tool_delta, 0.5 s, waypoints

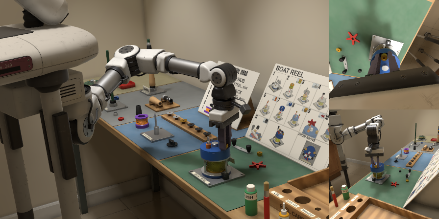R 141 625 1507, -2 100 0, -56 -1 -83, 22. Camera 744, -2 31 95, 100 8 0

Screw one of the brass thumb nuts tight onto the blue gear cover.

R500500500500500369500
